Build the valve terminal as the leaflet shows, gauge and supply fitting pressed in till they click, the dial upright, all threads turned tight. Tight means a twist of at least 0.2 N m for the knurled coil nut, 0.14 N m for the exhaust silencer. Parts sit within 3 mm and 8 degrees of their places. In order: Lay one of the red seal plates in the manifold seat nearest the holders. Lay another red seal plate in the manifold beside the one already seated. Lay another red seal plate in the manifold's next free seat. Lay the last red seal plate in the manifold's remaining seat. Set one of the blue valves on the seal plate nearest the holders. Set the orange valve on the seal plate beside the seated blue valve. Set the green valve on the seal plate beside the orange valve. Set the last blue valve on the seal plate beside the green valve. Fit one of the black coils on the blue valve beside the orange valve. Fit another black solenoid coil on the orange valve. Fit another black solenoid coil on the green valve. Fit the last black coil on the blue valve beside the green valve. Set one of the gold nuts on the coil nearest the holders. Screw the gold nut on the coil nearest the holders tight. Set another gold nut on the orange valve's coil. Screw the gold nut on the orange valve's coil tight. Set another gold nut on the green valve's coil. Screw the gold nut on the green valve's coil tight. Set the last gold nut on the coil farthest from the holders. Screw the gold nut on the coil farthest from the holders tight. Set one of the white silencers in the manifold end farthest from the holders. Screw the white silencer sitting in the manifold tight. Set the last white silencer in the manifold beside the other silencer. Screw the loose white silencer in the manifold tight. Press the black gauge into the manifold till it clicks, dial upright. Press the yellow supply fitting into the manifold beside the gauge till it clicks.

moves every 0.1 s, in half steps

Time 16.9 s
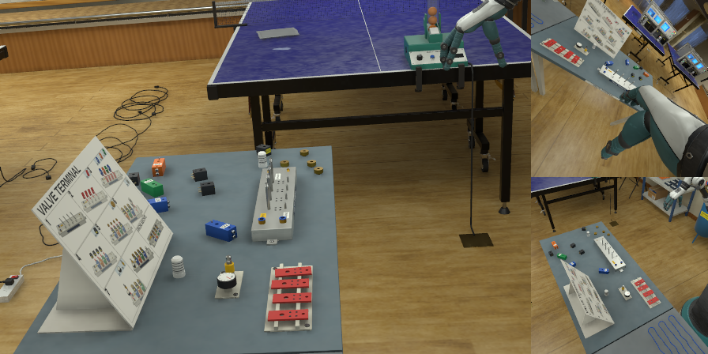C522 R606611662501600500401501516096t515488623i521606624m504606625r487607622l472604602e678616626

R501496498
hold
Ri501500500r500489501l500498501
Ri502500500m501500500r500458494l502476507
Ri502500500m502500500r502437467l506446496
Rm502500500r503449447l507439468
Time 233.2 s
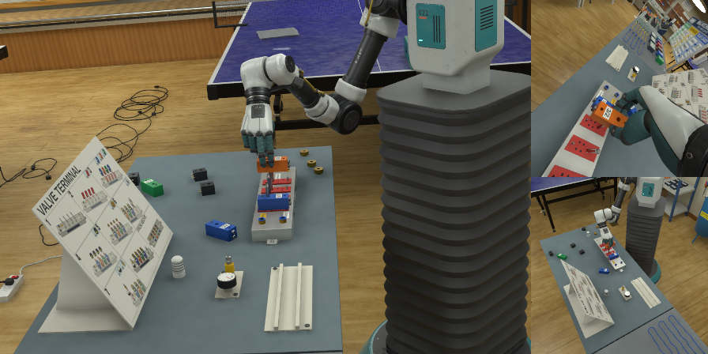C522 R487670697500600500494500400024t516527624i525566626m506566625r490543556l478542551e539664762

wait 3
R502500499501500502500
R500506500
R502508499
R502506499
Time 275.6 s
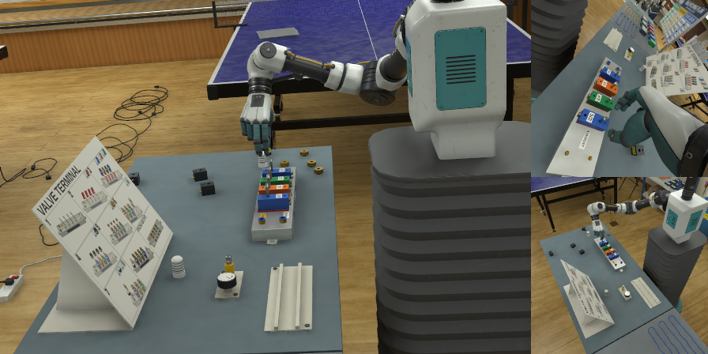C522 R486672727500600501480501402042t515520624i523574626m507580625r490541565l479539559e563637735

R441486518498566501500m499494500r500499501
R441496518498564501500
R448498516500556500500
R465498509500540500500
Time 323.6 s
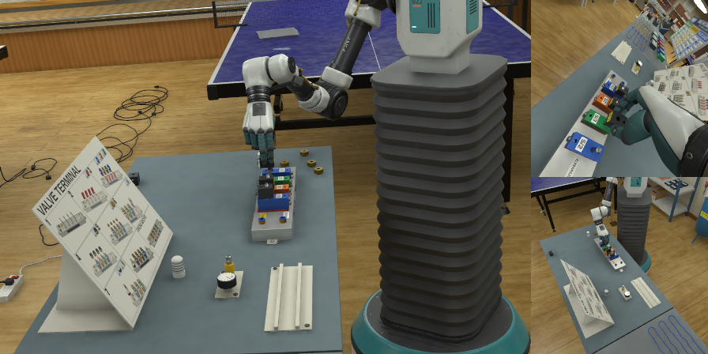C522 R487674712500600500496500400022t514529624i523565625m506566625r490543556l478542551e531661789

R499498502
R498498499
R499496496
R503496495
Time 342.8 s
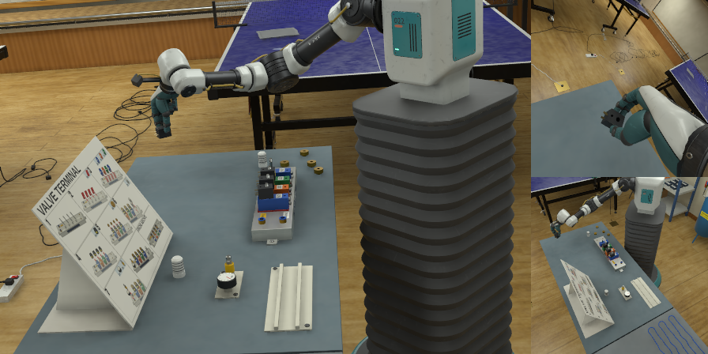C522 R415667774500600500453500588022t515527624i523564626m506564626r490542556l478541551e500635783

B492509499
R496502501 B500506497
B505510493
B508518489
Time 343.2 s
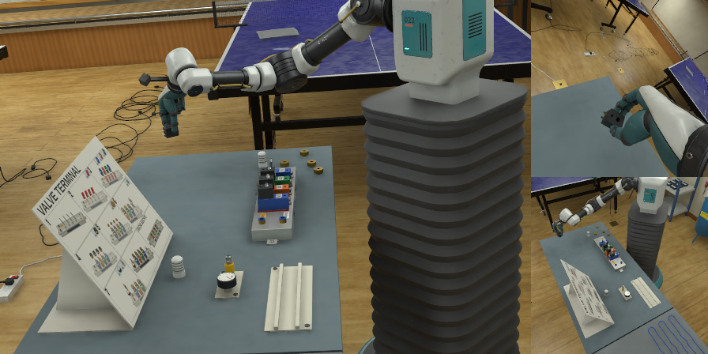C522 R418667775500600500454500589022t515527624i523564626m506564626r490542556l478541551e504636781

B511526484
R514484492501500502500 B513533479
B515540474
B517546471
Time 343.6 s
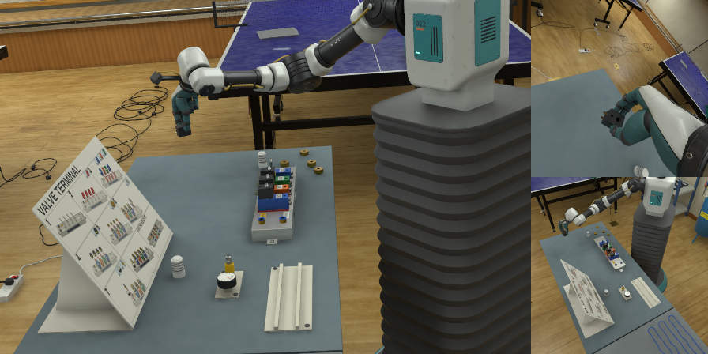C522 R430666770499600500461500592022t515527624i523564626m506564626r490542556l478541551e514635774

R498500501 B520551468
B523554465
B524558462
B525562460
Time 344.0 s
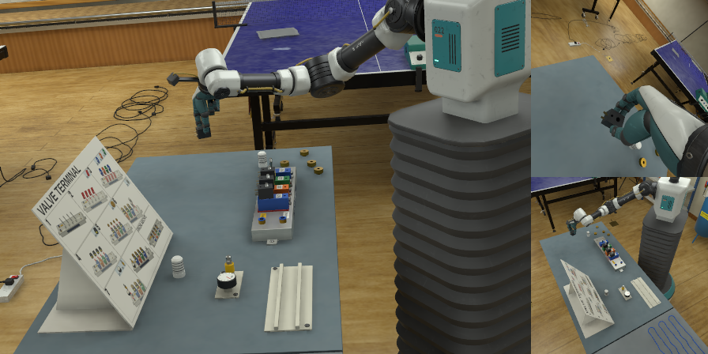C522 R445667763500600500471500596022t515527624i523564626m506564626r490542556l478541551e529635757

B526563460
Rt502534486i498482493r500501499 B527565459
B527566458
B526564458
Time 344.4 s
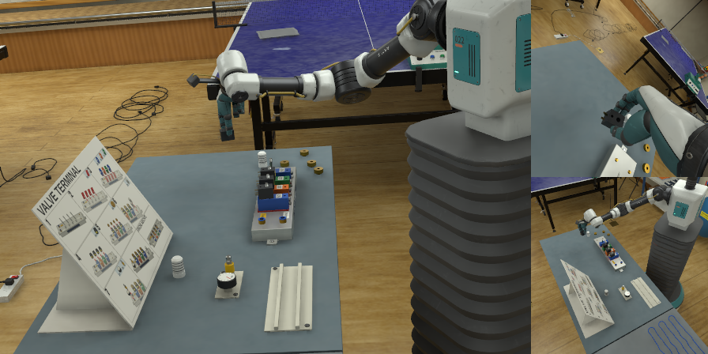C522 R462667752499600500484500599022t513527624i524564625m506564626r490543556l478541551e545635736

B526562459
B525560461
B523557463
B521552466
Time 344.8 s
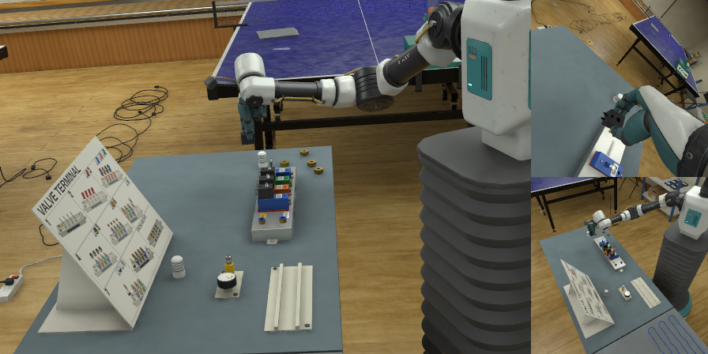C522 R477667741500600500495500600022t513527624i524563625m506564626r490543556l478541551e557635715

B519548470
B517543473
B514536477
B511529481
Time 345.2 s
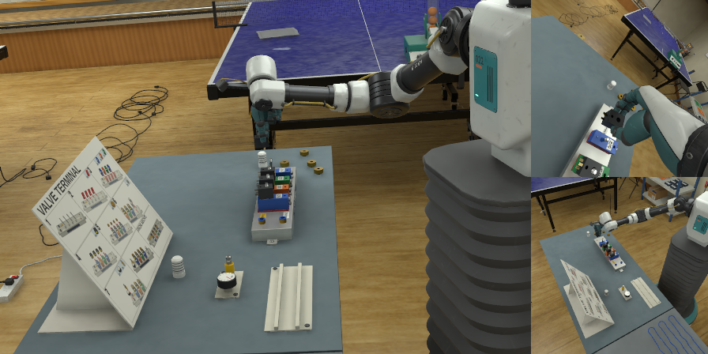C522 R485667733500600500502500600022t513527624i524563625m506564626r490543556l478541551e564635699

B508522486
Rt505534486 B506514491
B503506496
hold
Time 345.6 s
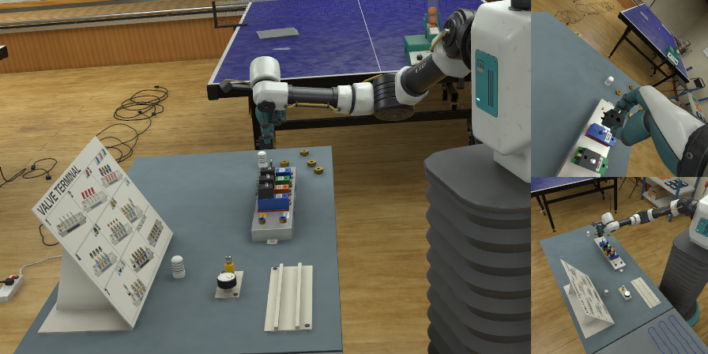C522 R488667730500600500505500600022t514527624i524564625m506564626r490543556l478541551e566635693

hold
hold
hold
hold
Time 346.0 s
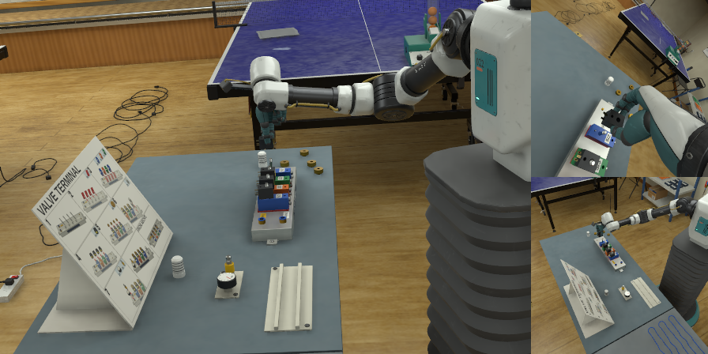C522 R488667731500600500505500600022t514527624i524564625m506564626r490543556l478541551e566635693

hold
hold
hold
R505498488
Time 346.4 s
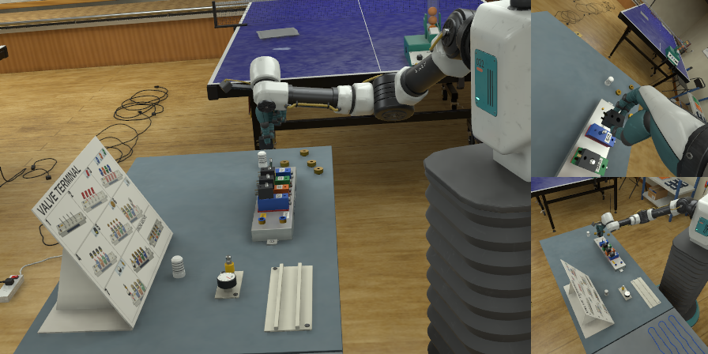C522 R488667730500600500505500600022t514527624i524564625m506564626r490543556l478541551e566635693

R506500476
R506508476
R504516484
R504516491499500498500
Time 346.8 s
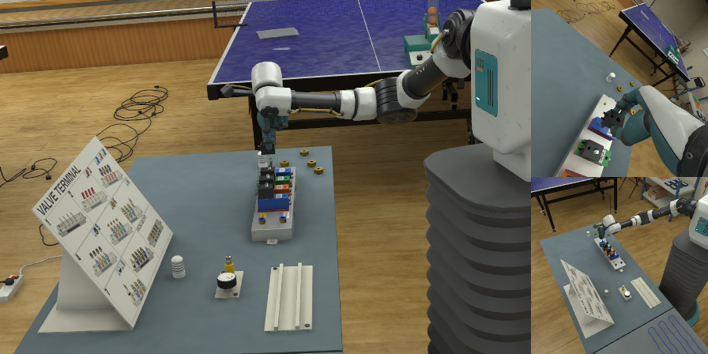C522 R489670726500600500505500600022t514527624i524564625m506564626r490543556l478541551e567638692

R503508495
hold
R502496499t506534486
hold
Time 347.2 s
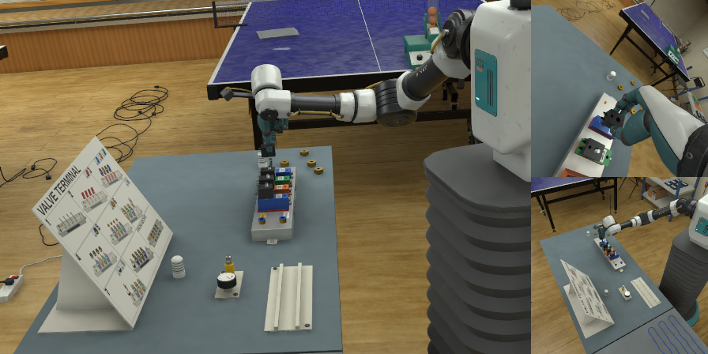C522 R489671726501600500505500600022t514527624i524564625m506564626r490543556l478541551e567639691

hold
hold
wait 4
R502498499501502502500
R502500499
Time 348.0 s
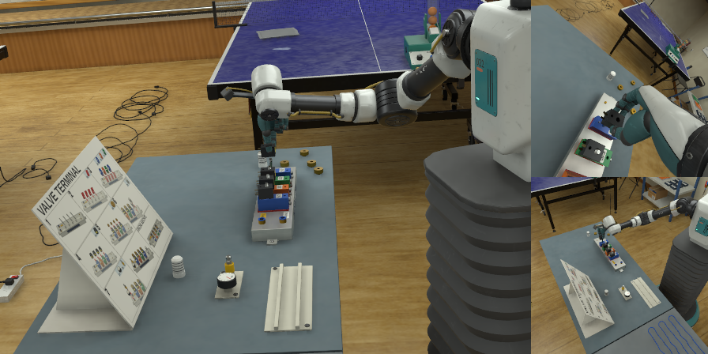C522 R489671726500600500506500600022t515527624i524564625m506564625r490543556l478541551e567638691

R502504499500502500500
R502506499
R501506498
R501506498
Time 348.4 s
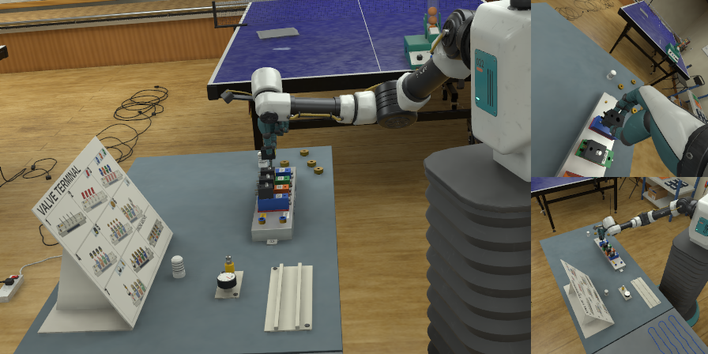C522 R489673726500600500507500600022t515527624i524564625m506564625r490543556l478541551e567639691

R501506498
R501504498
hold
R501498498
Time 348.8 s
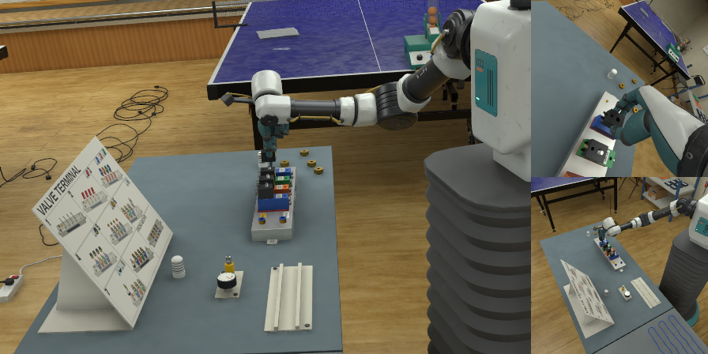C522 R489675726500600500507500600022t515527624i524564625m506564625r490543556l478541551e567640690

hold
hold
R502504499
R502512499
hold
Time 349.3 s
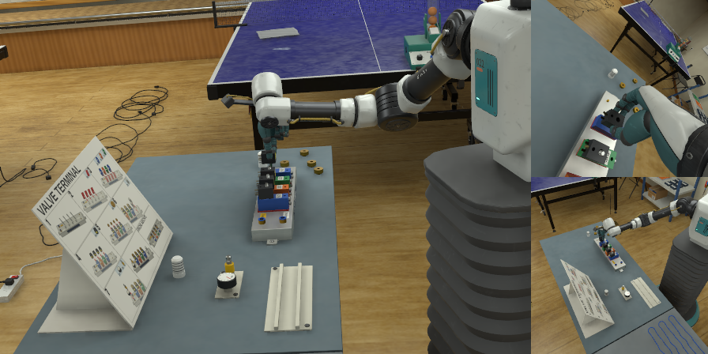C522 R489676726500600500507500600022t515527624i524564625m506564625r490543556l478541551e567641689

hold
R501496498
hold
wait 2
R501510498
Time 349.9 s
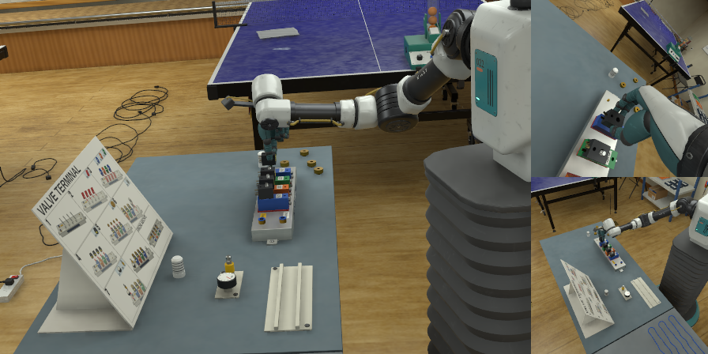C522 R489677726500600500507500600022t515527624i524564625m506564625r490543556l478541551e567641689

R501522498
R502520499
R502510499
R501506498
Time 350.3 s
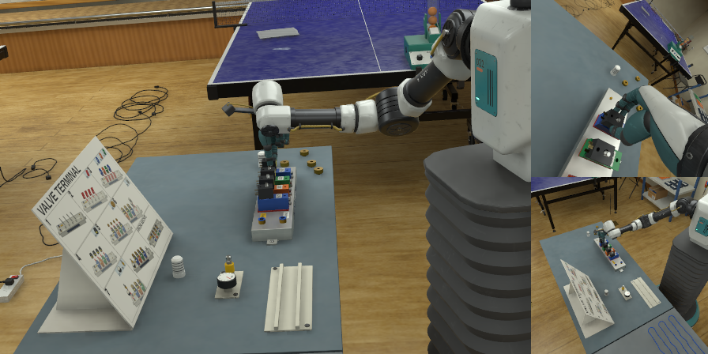C522 R489681726500600500507500600022t515527624i524564625m506564625r490543556l478541551e567643688

R501504498
R502500499
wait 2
Rt501518495i499491497m500492497
R501498498t500499500i500499500m500499500
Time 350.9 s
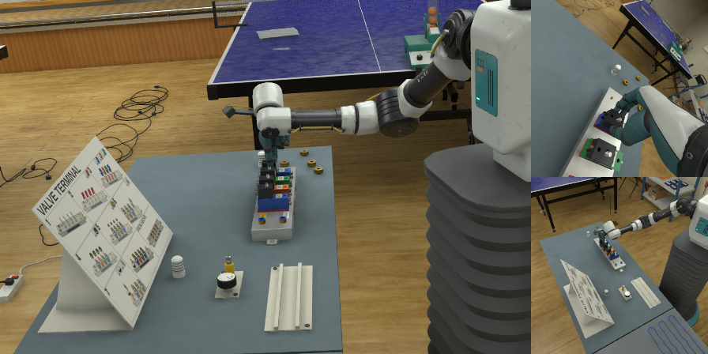C522 R489682726500600500507500600022t515527624i524564625m506564625r490543556l478541551e567643687

Rt500498500i500502500m500502500
Rt500497500i500504500m500504500
R501498498t500493500i500509500m500509500r500499502l500499501
Ri500508500m500508500r500498506l500498505
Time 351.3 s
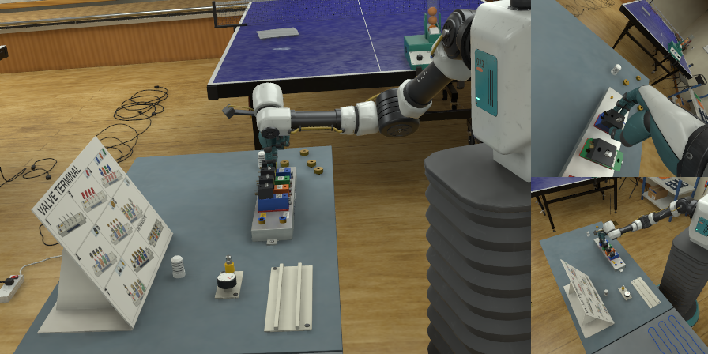C522 R489682726500600500507500600031t515522624i524568626m506569626r490542556l478541551e567643687

Rt500497500r500499504l500499504
Ri500501500m500501500r500499503l500499503
R501490498t501502500r500499505l501499504
R501478498l501499504
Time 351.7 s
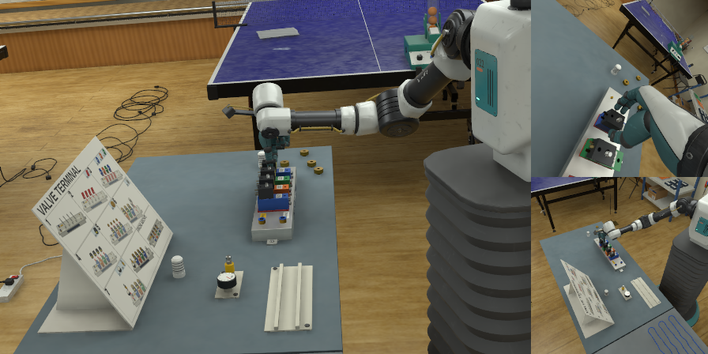C522 R489682726500600500507500600039t515519624i524573626m506573626r490540562l478539556e567643687

R500460500500496500500t500501500r500500504l501500504
R494438502500490500500
R486438508500474500500r500500501
R470460512501454502500
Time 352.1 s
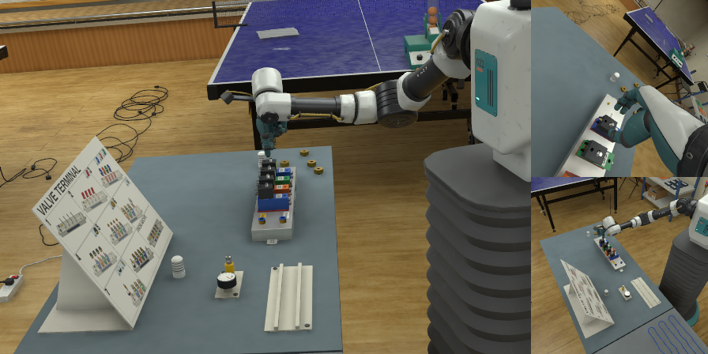C522 R487672727500600500497500600038t515520624i524573626m506573626r490540566l479539560e568638692

R463484516501440502500
R459492517501436502500
R461494517502438501500
R464496514502444501500
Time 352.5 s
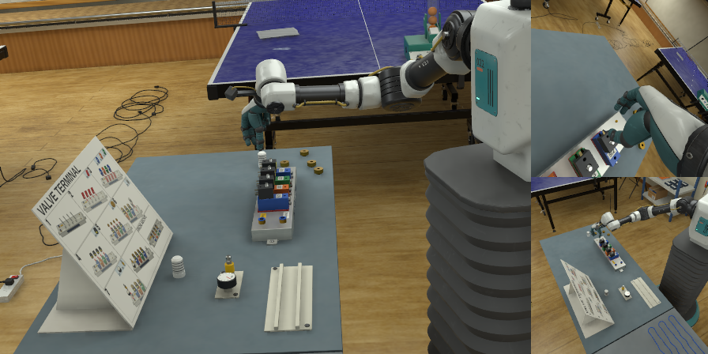C522 R478670731500600500454500589038t515520624i524573626m506573626r490540566l479539560e571631699

R472496510501458502500
R481496507501472502500
R490496503501484502500
R498496501
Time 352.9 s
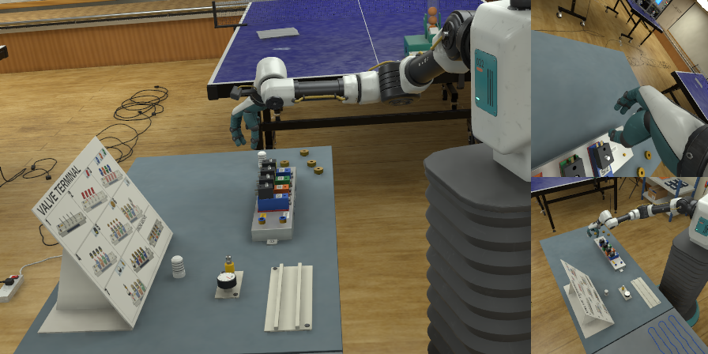C522 R474670733499600500434499576038t515520624i524573626m506573626r490540566l479539560e571629700

hold
R501496498500500500500
R501496498
hold
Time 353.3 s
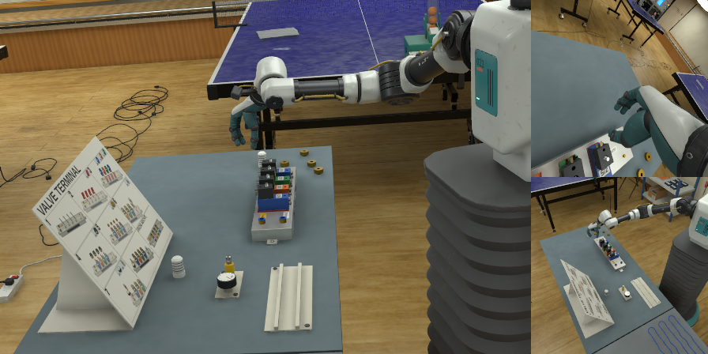C522 R474670733499600500434499575038t515520624i524573626m506573626r490540566l479539560e571629700

hold
B500500499
B499498490
B499494473
B498490456
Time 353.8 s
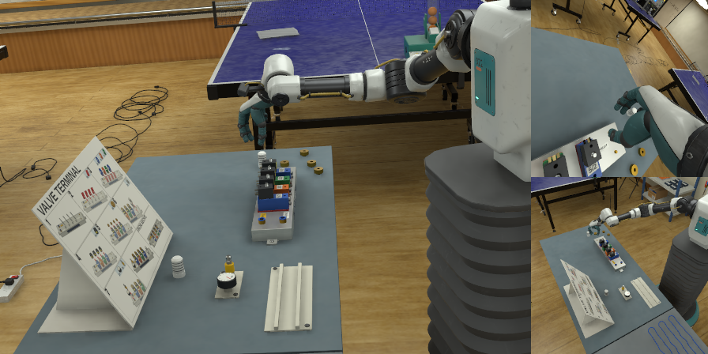C522 R481670742500600501438499579038t515520624i524573626m506573626r490540566l479539560e575629702

R505498503 B497487445
B496486441
B497487444
B497490454
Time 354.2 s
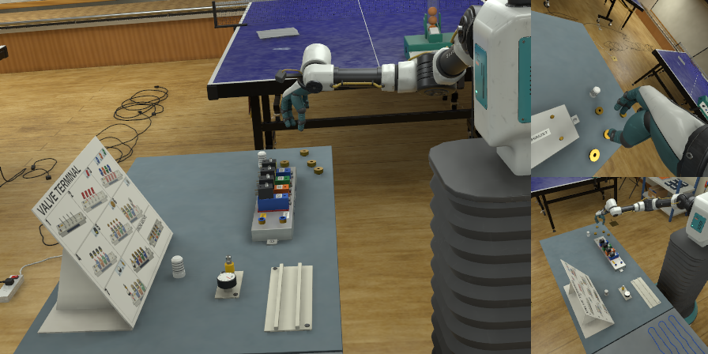C522 R510670768499600500452500588038t515520624i524573626m506573626r490540566l479539560e595628713

B498494469
hold
hold
hold
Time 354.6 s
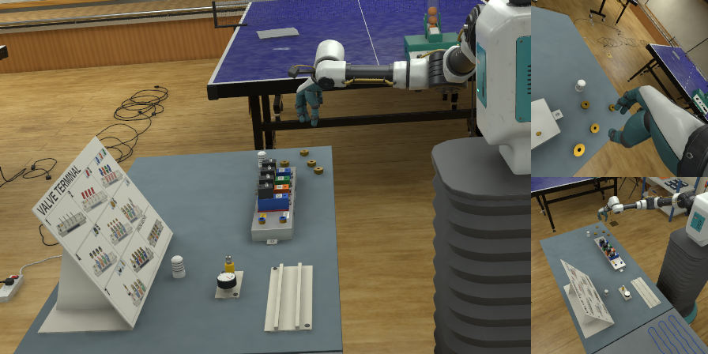C522 R517670772499600500456499590038t515520624i524573626m506573626r490540566l479539560e603628715

hold
hold
hold
hold
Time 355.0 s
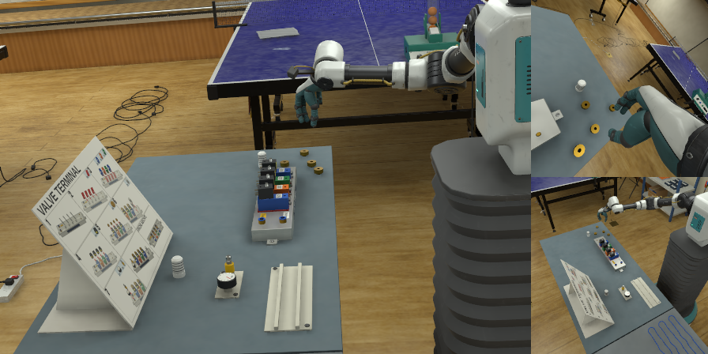C522 R517670772500600500456500590038t515520624i524573626m506573626r490540566l479539560e602629715

hold
R501508498i500501500m501501500
R501524498
R501550498
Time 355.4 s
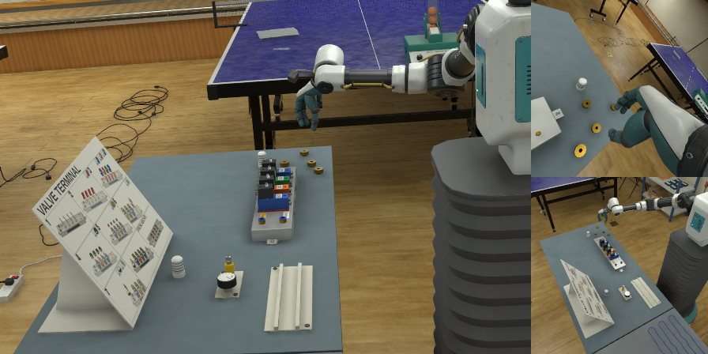C522 R517674772499600500456499590039t515520624i524574626m507574626r490540566l479539560e602630714

R501568498
R501572498
R499562498500498500500
R499544496
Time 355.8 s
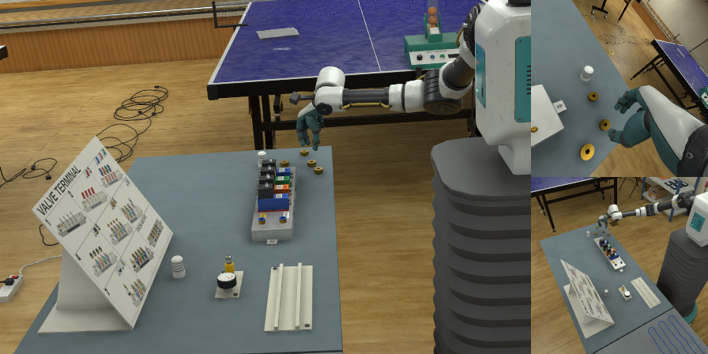C522 R517689772500600500455500589039t515520624i524574626m507574626r490540566l479539560e598639708

R501526496
R501510498
hold
hold
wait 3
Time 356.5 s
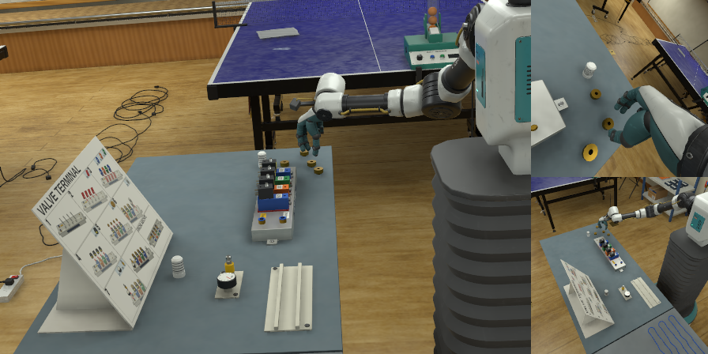C522 R517692772500600500455500589039t515520624i524574626m507574626r490540566l479539560e597641706

hold
R503502497
R503510497
R503520497
R501526496
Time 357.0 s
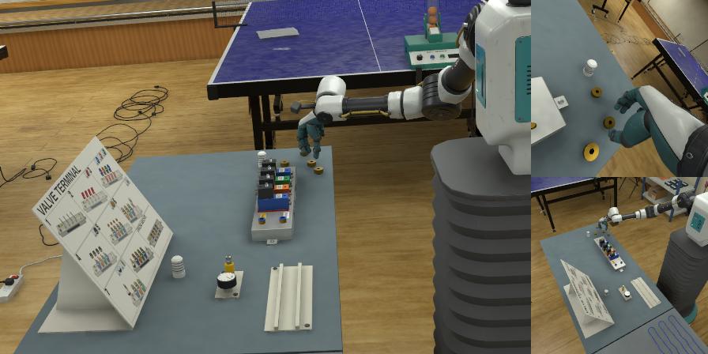C522 R517695772500600500455500589039t515520624i524574626m507574626r490540566l479539560e597642705

R501528496
R501524496
R501516498
R501508498
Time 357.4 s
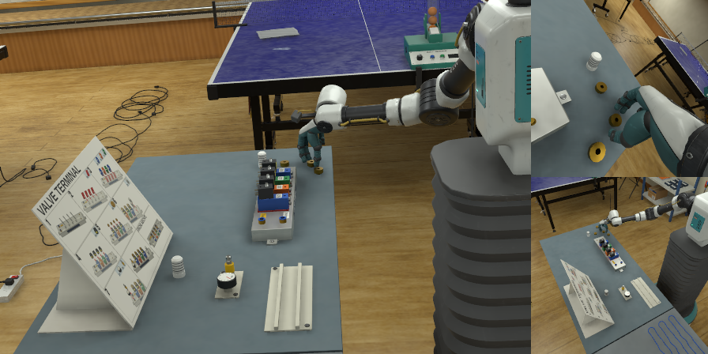C522 R517701772500600500455500589039t515520624i524574626m507574626r490540566l479539560e595644703

R501500498
R501498498
hold
hold
hold
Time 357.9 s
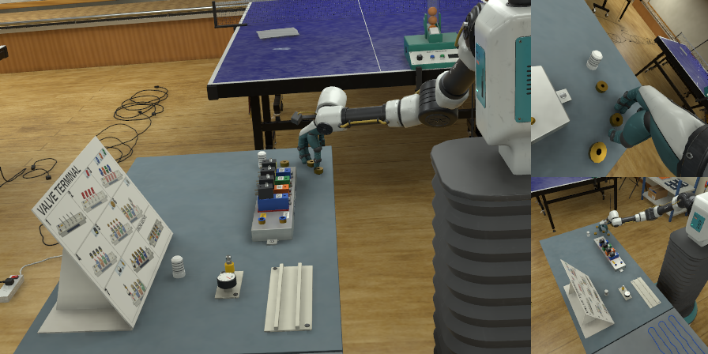C522 R517702772500600500455500589039t515520624i524574626m507574626r490540566l479539560e594644702

R501496498499500498500t500512500i500487500m500487500
hold
Rt500512500i500486500m499487500
Rt500504500i500498499
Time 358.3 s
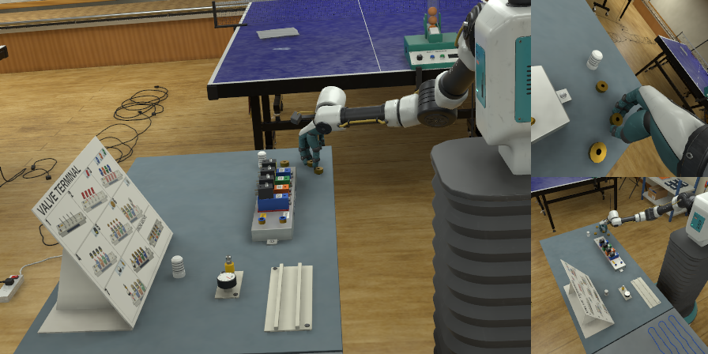C522 R517701772501600500455501589020t514528625i524563626m507563626r490540566l479539560e594644702

Rt501507498i499495498m499496498l500500499
Rt502516495i498492497m500494496r500500497l500500497
Rt503523492i498488497m500491495
Rt503522492i498489496r500500497
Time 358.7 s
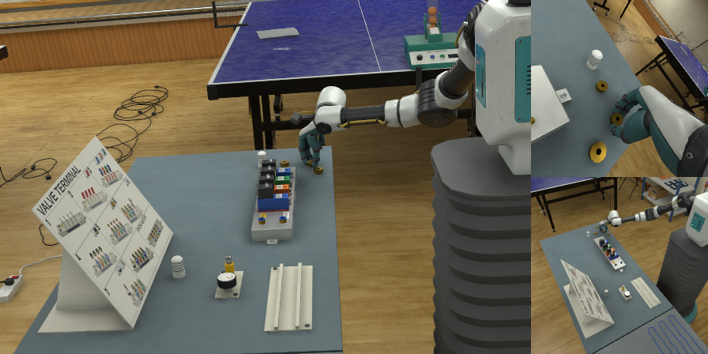C522 R517702772501600500455501589017t515530624i524563626m506562625r490540563l479539557e594644702

R501488498t503522493i498486496m500489496r500500497l501501498
R501476498l501501498
R501454498r500500497l501501498
R501428498t503522492r500500497l500500498
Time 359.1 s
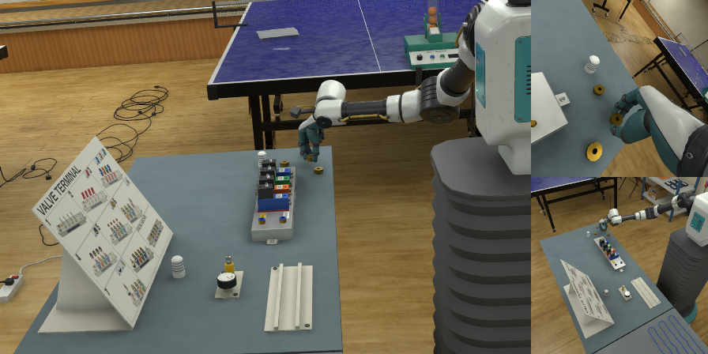C522 R517695772500600500455500589017t515529624i525562626m507561626r491540560l479540555e596643704

R500410494500498500500
R498404486500492500500r500501497l500500498
R491408467500478500500
R482416443500460500500
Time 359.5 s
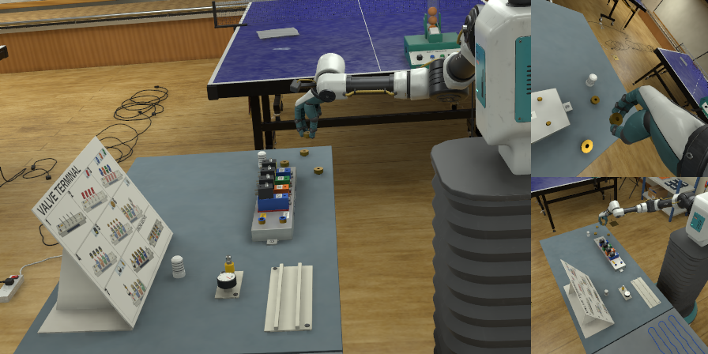C522 R515676767500600500445500583017t515530624i525562626m507561626r491541557l479540552e603633712

R475436422500444500500r499501499l500501499
R471462406500432500500
R469484399498428501500
R466492397498426501500t503522493r500502499l500501499
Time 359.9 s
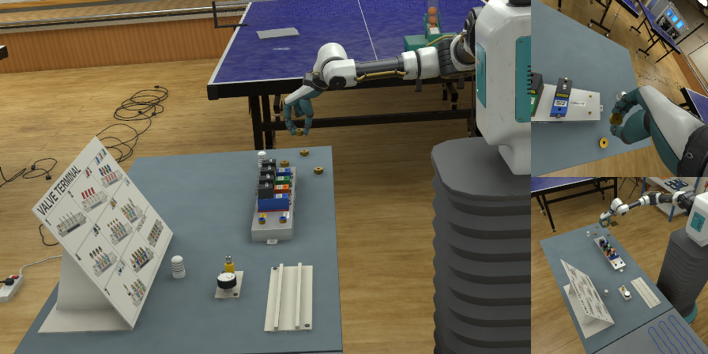C522 R510670750501600501415500553017t515530624i525562626m507561626r490541557l478541552e610621719

R467496399498426501500
R467498399498428501500
R465498400500428500500
R464496398500426500500
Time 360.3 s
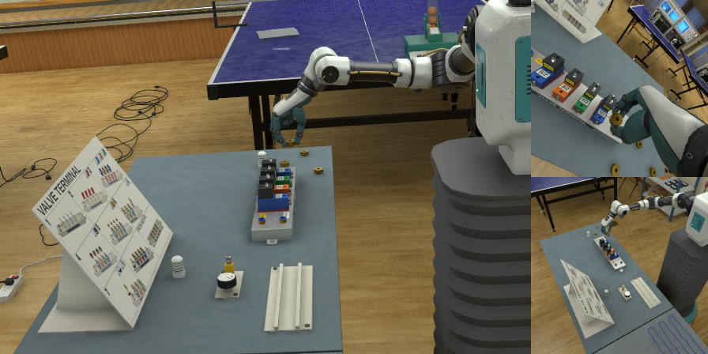C522 R502670729501600500400501501017t514529624i525562626m507561626r490543556l478542551e605628715

R464496398498428501500
R467496399498428501500
R467498399500428500500
R467496399501426502500
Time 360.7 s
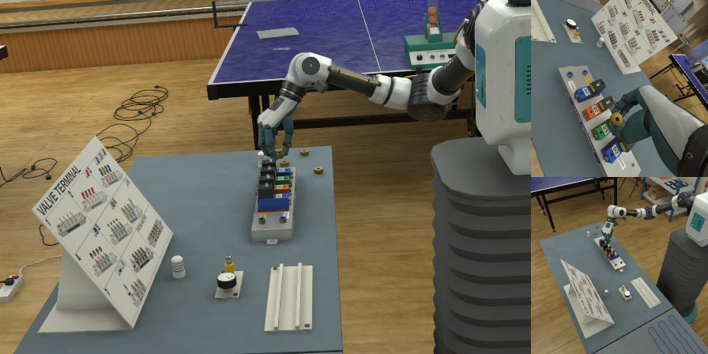C522 R494670705501600500417501444017t514529624i525562626m507561626r490543556l478542551e589641704

R467496399501428502500
R469496401500428500500
R475502414500438500500t504523492
R481512437500454500500
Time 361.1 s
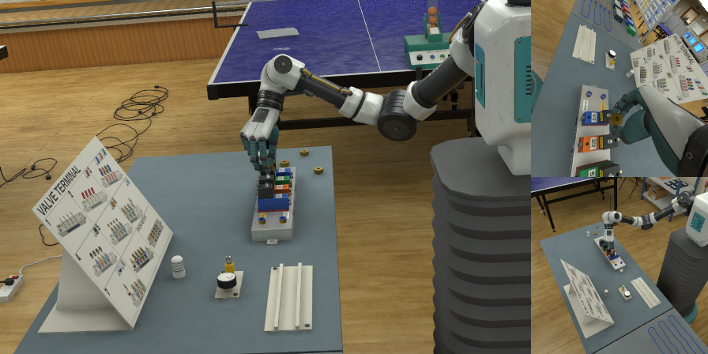C522 R487671685501600500453500412017t515529624i525562626m507561626r490543556l478542551e568645687

R491518465500474500500
R498514486
R504506499
R504500499
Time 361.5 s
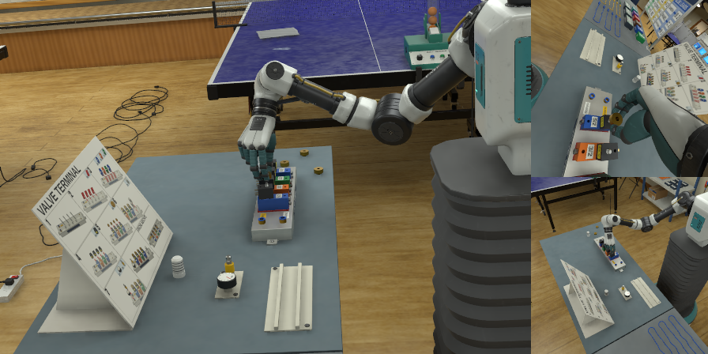C522 R486674683501600500460500408017t515529624i525562626m507561626r490543556l478542551e565646682

hold
hold
Rt504522493i496486495m499491496
hold
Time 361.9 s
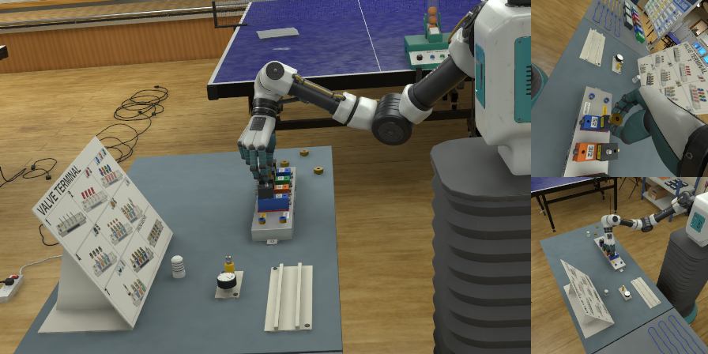C522 R486674683501600500460500408017t515529624i524562626m507561626r490543556l478542551e565646682

hold
hold
hold
hold
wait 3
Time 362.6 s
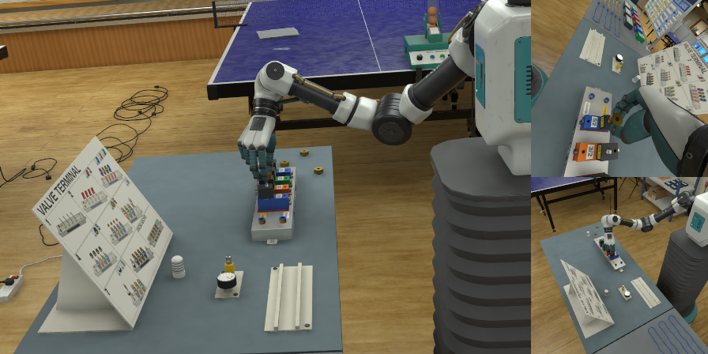C522 R486674683501600500460500408017t516529624i523563626m507561625r490543556l478542551e565646682

R501500498502500499500
R501504496
R501504496t502523492
R501506498
